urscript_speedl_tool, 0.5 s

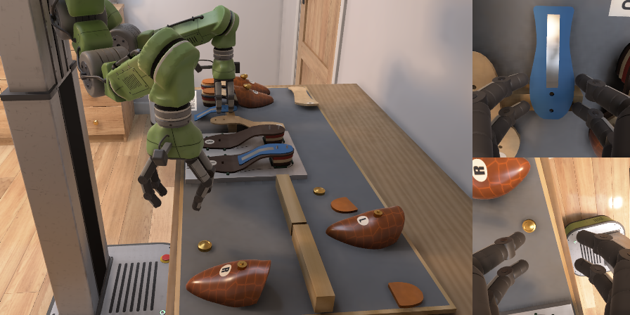R -100 441 659, 0 100 0, -99 0 14, 56, tips 18 -36 147, 18 36 147, -18 36 147, -18 -36 146. L -34 511 1278, 1 100 0, -9 0 100, 51, tips 19 34 147, 18 -33 147, -18 -33 147, -18 34 147. Base. Camera 565, 0 48 88, 100 -1 0

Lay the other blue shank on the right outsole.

speedl(in_tool([0.000, 0.000, 0.000, 0.00, 0.00, 0.00]), a=5) # right
rq_move(141) # right
set_thumb([0.000, 0.000, 0.000]) # right
set_index([0.000, 0.000, 0.000]) # right
set_middle([0.000, 0.000, 0.000]) # right
set_ring([0.000, 0.000, 0.000]) # right
speedl(in_tool([0.002, 0.000, 0.001, 0.00, 0.00, 0.00]), a=5) # left
rq_move(201) # left
set_thumb([0.000, -0.026, 0.000]) # left
set_index([0.000, 0.026, -0.001]) # left
set_middle([0.000, 0.025, 0.000]) # left
set_ring([0.000, -0.025, -0.001]) # left
set_base([0.000, 0.000, 0.000])
